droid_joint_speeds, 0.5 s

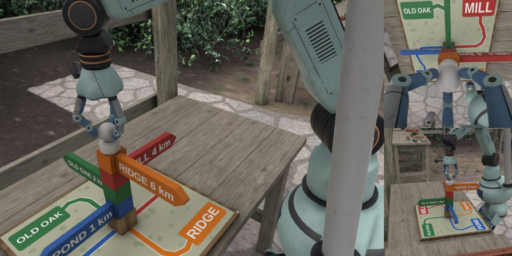R joints -37 18 86 -5 68 160, 402 305 1076, -1 1 -100, -52 -85 -1, 41, tips 0 -28 146, 25 15 146, -25 14 147. Torso joints 255. Base. Camera -99 651 1434, 51 -68 -52, -80 -60 1

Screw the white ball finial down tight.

[0.00, -0.01, 0.01, 0.00, -0.01, -2.17, 0.64, 0.000, -0.004, 0.000, 0.003, 0.001, 0.000, -0.003, 0.001, 0.000, 0.000, 0.000, 0.000, 0.000]
